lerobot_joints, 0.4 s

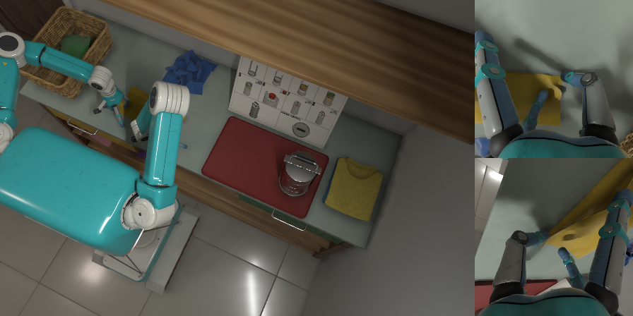R joints 126 20 -127 125 68 -43 143, 365 -86 23, 35 -5 -94, 93 -12 35, 26, tips 0 -20 123, 94 0 111, 0 19 122, -95 0 110. L joints 89 50 -95 113 -92 68 -149, 402 158 18, -1 0 -100, -64 77 0, 32, tips 0 23 123, 94 0 110, 0 -22 123, -94 0 111. Torso joints 381. Base. Camera -44 -583 1330, 31 14 -94, 40 -92 0
{"right_j1.pos": 126.2, "right_j2.pos": 20.0, "right_j3.pos": -127.1, "right_j4.pos": 125.2, "right_j5.pos": 68.1, "right_j6.pos": -42.6, "right_j7.pos": 143.0, "right_grip.pos": 20, "right_thumb_x.pos": 0.0, "right_thumb_y.pos": -20.1, "right_thumb_z.pos": 122.5, "right_index_x.pos": 93.8, "right_index_y.pos": 0.0, "right_index_z.pos": 110.7, "right_middle_x.pos": 0.0, "right_middle_y.pos": 18.9, "right_middle_z.pos": 121.7, "right_ring_x.pos": -94.8, "right_ring_y.pos": 0.0, "right_ring_z.pos": 109.6, "left_j1.pos": 89.4, "left_j2.pos": 50.1, "left_j3.pos": -94.7, "left_j4.pos": 113.1, "left_j5.pos": -92.0, "left_j6.pos": 68.0, "left_j7.pos": -149.4, "left_grip.pos": 25, "left_thumb_x.pos": 0.0, "left_thumb_y.pos": 23.2, "left_thumb_z.pos": 123.2, "left_index_x.pos": 94.1, "left_index_y.pos": 0.0, "left_index_z.pos": 110.3, "left_middle_x.pos": 0.0, "left_middle_y.pos": -22.0, "left_middle_z.pos": 123.0, "left_ring_x.pos": -93.8, "left_ring_y.pos": 0.0, "left_ring_z.pos": 110.8, "t1.pos": 381.3, "forward.pos": 0.0, "left.pos": 0.0, "turn_left.pos": 0.0}

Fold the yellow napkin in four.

{"right_j1.pos": 126.2, "right_j2.pos": 20.0, "right_j3.pos": -127.1, "right_j4.pos": 125.1, "right_j5.pos": 68.2, "right_j6.pos": -42.6, "right_j7.pos": 143.0, "right_grip.pos": 19, "right_thumb_x.pos": 0.0, "right_thumb_y.pos": -18.5, "right_thumb_z.pos": 123.3, "right_index_x.pos": 95.7, "right_index_y.pos": 0.0, "right_index_z.pos": 108.7, "right_middle_x.pos": 0.0, "right_middle_y.pos": 19.0, "right_middle_z.pos": 122.8, "right_ring_x.pos": -96.3, "right_ring_y.pos": 0.0, "right_ring_z.pos": 108.2, "left_j1.pos": 89.4, "left_j2.pos": 50.1, "left_j3.pos": -94.7, "left_j4.pos": 113.1, "left_j5.pos": -92.0, "left_j6.pos": 68.0, "left_j7.pos": -149.4, "left_grip.pos": 24, "left_thumb_x.pos": 0.0, "left_thumb_y.pos": 22.3, "left_thumb_z.pos": 122.8, "left_index_x.pos": 96.2, "left_index_y.pos": 0.0, "left_index_z.pos": 108.6, "left_middle_x.pos": 0.0, "left_middle_y.pos": -21.8, "left_middle_z.pos": 123.1, "left_ring_x.pos": -96.5, "left_ring_y.pos": 0.0, "left_ring_z.pos": 108.2, "t1.pos": 381.3, "forward.pos": 0.0, "left.pos": 0.0, "turn_left.pos": 0.0}
